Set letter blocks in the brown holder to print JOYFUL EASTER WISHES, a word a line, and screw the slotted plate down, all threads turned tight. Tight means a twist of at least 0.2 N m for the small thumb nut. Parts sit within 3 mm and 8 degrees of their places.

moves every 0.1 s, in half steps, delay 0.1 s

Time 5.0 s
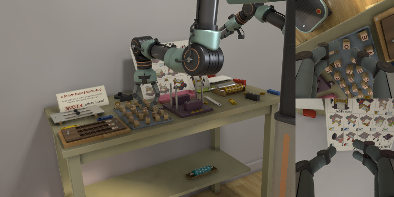C517 R585545637451558565419499441029t500476646i512522647m488522647e660537539 L493594543500600499400500507018t500518646i512483646m488483646e539541479

B547469515
B541473513
B533478511
B525483509
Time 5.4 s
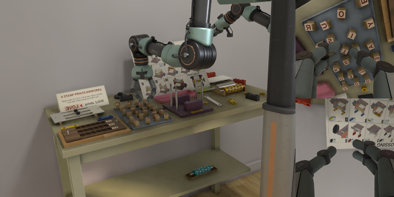C517 R578545658449558563422499438029t500476646i512522647m488522647e657537563 L490594561500600499400501502018t500518646i512483646m488483646e539541498

B516489505
B507496502
hold
hold
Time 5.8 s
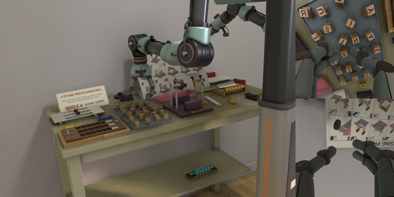C517 R577544662448558563422499437029t500476646i512522647m488522647e657537569 L490594564500600499400500501018t500518646i512483646m488483646e539541502

hold
hold
hold
hold
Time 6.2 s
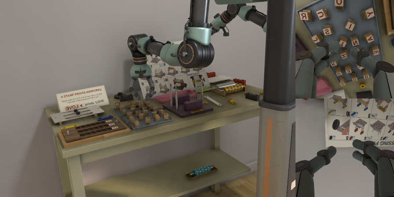C517 R576544662448558563422499437029t500476646i512522647m488522647e656537569 L489594564501600499400501501018t500518646i512483646m488483646e539541502

hold
hold
hold
L514498497
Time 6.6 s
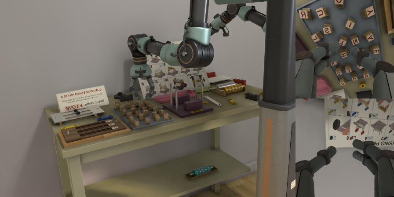C517 R576544662448558563422499437029t500476646i512522647m488522647e656537569 L489594564500600499400500501018t500518646i512483646m488483646e539541503

L530502497500498500500
L558510495502496498500
L576522494
L574536494502496498500
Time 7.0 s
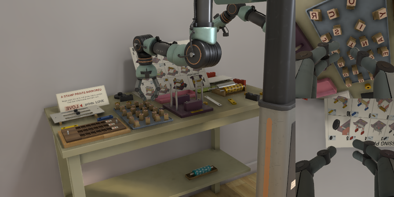C517 R576544662448558563422499437029t500476646i512522647m488522647e656537569 L500597563501600500400501500018t500518646i512483646m488483646e550541502

L560544495
L534540496
L512526497
L502512498
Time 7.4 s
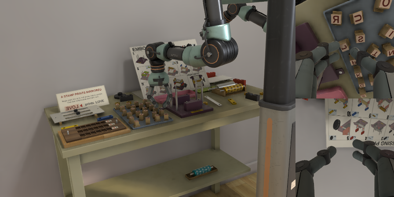C517 R577544662448558563422499437029t500476646i512522647m488522647e656537569 L508605563502600501400502498018t500518646i512483646m488483646e558541502

hold
hold
hold
L500500498500498502500
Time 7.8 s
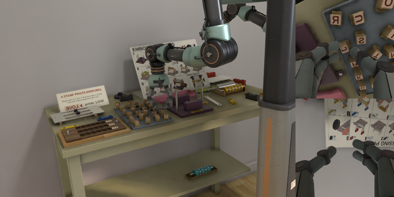C517 R576544662448558563422499437029t500476646i512522647m488522647e656537569 L508606563502600501400502498018t500518646i512483646m488483646e558541502

L500506500500498504500
L500512500
L500516498
L500516498
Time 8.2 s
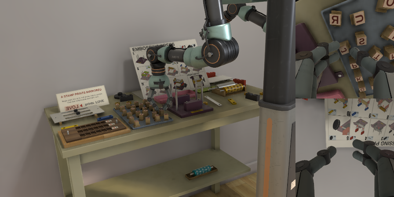C517 R576544662448558563422499437029t500476646i512522647m488522647e656537569 L508608563500600501400501497018t500518646i512483646m488483646e559540502

L500514500
hold
hold
L502498498
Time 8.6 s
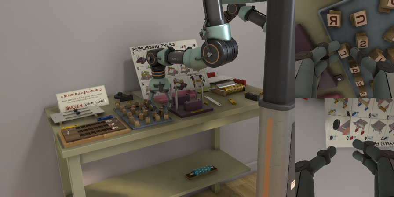C517 R576544662448558563422499437029t500476646i512522647m488522647e656537569 L508610563500600501400500497018t500518646i512483646m488483646e559541503

hold
Lt500495500i500503501m500503501
L500500500t500494500i500504501m500504501
Li500505500m500505500
Lt500498499i500502499m500502499
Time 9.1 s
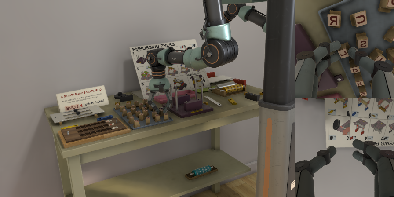C517 R576544662448558563422499437029t500476646i512522647m488522647e656537569 L508610563500600501400500497011t500514646i512486647m488485647e559541503

L502496498t500496498i500503498m500504498
L502486498t500493497i500504498m500506498
L500472498t500492496i500505498m500507497
L496452496500496500500t500492497m500508497
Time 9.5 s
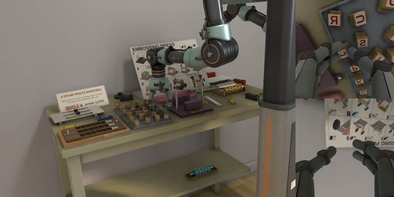C517 R576544662448558563422499437029t500476646i512522647m488522647e656537569 L508606563500600501400500497007t500512645i512490645m488485647e559540502

L488440495500490500500m500509497
L465450488500476500500t500494498
L437468479500458498500t500495498m500508497
L408486468502438496500t500496499i500501500m500507498
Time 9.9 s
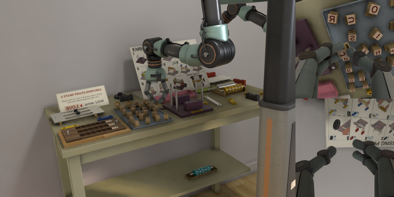C517 R577544662448558563422499437029t500476646i512522647m488522647e656537569 L500597560500600501402501479007t500512645i512490645m488485647e550541498

L392496463504426496500
L384498462504420498500
L380498460504416498500t500494497m500508497
L382498460504414498500i500502499
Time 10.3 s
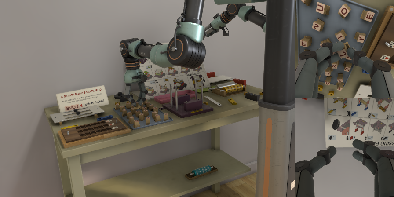C517 R576544662448558563422499437029t500476646i512522647m488522647e656537569 L472597551502600504436504424007t500512645i512490645m488485647e523535487

L388498461504418498500t500493497i500503499m500509497
L394502463504422500500
L406510468502432502500
L435516477502452502500
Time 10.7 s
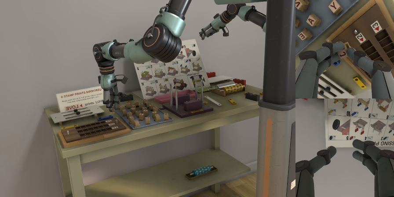C517 R576544662448558563422499437029t500476646i512522647m488522647e656537569 L452599545500600507480506402006t500512645i512491645m488486647e508527486

L459516486502470502500
L484510493500486502500t500495498i500501499m500508497
Lt500496499i500501500m500507498
hold
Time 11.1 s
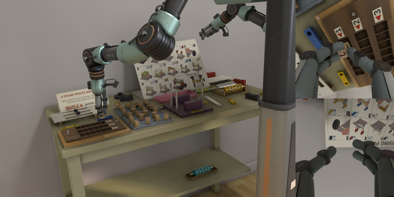C517 R576544662448558563422499437029t500476646i512522647m488522647e656537569 L446601543498600507494507400007t500512645i512491645m488486647e506527487

hold
hold
hold
L504506502498498502500
L504514504494496504500
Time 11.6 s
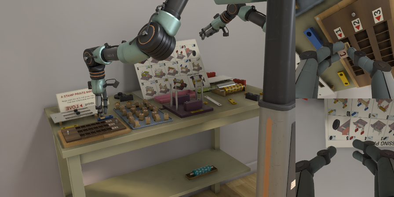C517 R576544662448558563422499437029t500476646i512522647m488522647e656537569 L446601543498600507494507400007t500512645i512491645m488486647e507527488

L504518504
L504520502
L504518500
L502514498
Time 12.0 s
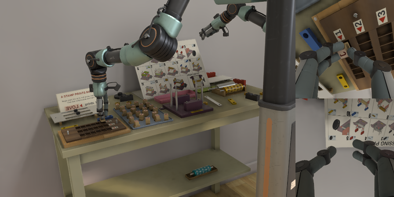C517 R576544662448558563422499437029t500476646i512522647m488522647e656537569 L447606543496600504496504400007t500512645i512491645m488486647e508529491

L502510498
L502510500
hold
L502500500
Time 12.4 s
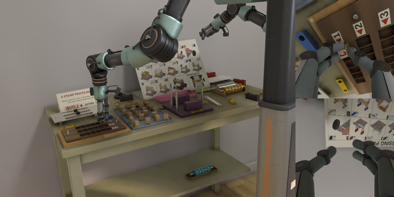C517 R576544662448558563422499437029t500476646i512522647m488522647e656537569 L447609543496600504495504400007t500513645i512491645m488486647e508530492

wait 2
Lt500496499m500505498
L502496498t500499500i500501500m500502500
Lt500501500i500499500m500499500
L502494500t500502500i500498500m500498500
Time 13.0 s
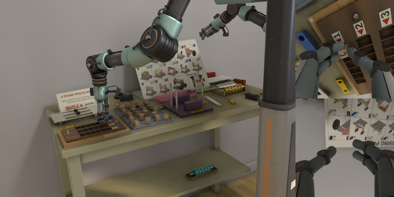C517 R576544662448558563422499437029t500476646i512522647m488522647e656537569 L447608543496600504495504400008t500513646i512491645m488485647e508530492

L502484500t500503500i500496500m500497500
L504472500t500504500i500495500m500496500
L518462497500504500500m500497500
L538460496500510498500i500496501m500499500
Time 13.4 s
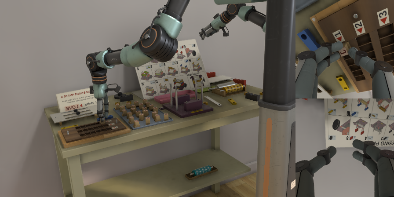C517 R576544662448558563422499437029t500476646i512522647m488522647e656537569 L447605543496600504495504400015t500517646i512487645m488482647e508529489

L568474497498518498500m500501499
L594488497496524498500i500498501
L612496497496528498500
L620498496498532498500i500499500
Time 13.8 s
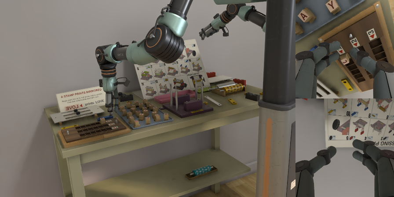C517 R576544662448558563422499437029t500476646i512522647m488522647e656537569 L463600543498600503481502402017t500518646i512484646m488482647e517530480

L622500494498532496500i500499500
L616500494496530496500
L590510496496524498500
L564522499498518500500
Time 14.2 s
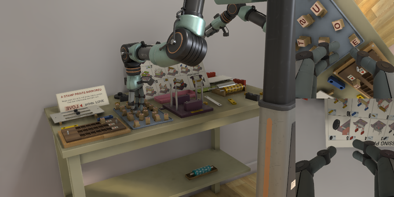C517 R576544662448558563422499437029t500476646i512522647m488522647e656537569 L488600542500600501459501409018t500518646i512483646m488483647e535533476

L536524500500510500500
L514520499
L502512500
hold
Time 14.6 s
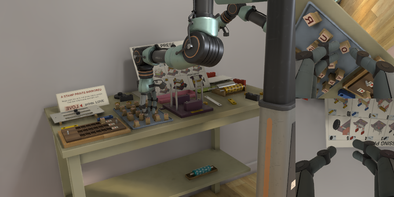C517 R576544662448558563422499437029t500476646i512522647m488522647e656537569 L495605541500600500453500412018t500518646i512483646m488483647e541534478

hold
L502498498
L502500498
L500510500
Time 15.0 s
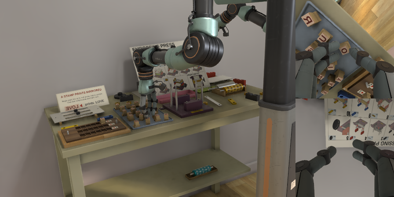C517 R576544662448558563422499437029t500476646i512522647m488522647e656537569 L495606541500600500453500412018t500518646i512483646m488483647e541534478

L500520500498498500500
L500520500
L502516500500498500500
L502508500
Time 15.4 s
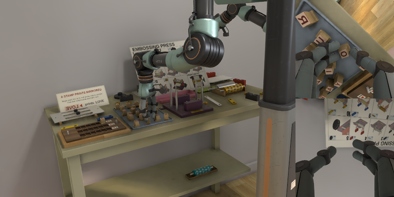C517 R576544662448558563422499437029t500476646i512522647m488522647e656537569 L494610542500600500454500411018t500518646i512483646m488483647e541535480

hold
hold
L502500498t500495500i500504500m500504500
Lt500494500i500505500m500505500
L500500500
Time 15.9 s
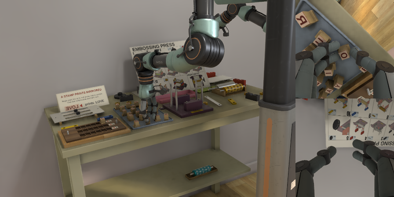C517 R576544662448558563422499437029t500476646i512522647m488522647e656537569 L494611541500600500454500411015t500516646i512485646m488484647e542535480

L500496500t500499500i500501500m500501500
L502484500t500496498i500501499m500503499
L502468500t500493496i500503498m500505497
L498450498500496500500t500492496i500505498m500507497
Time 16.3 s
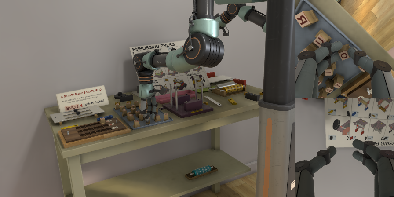C517 R576544662448558563422499437029t500476646i512522647m488522647e656537569 L494608541500600500454500411010t500513646i512488646m488485647e541535479

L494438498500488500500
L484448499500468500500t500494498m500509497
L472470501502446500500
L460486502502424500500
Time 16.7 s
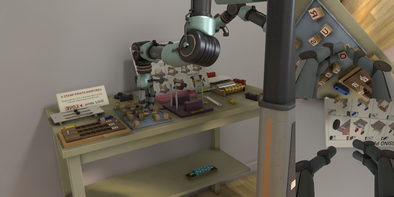C517 R576544662448558563422499437029t500476646i512522647m488522647e656537569 L492598541500600500470500405006t500511644i512492644m488485647e534532475

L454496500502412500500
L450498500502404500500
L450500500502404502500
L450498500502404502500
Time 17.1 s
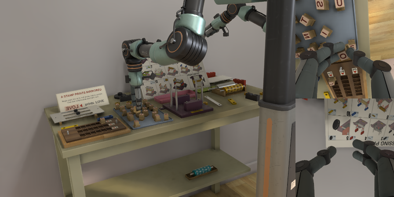C517 R576544662448558563422499437029t500476646i512522647m488522647e656537569 L481597542499600501535501406005t500511645i512492644m488485647e525530476

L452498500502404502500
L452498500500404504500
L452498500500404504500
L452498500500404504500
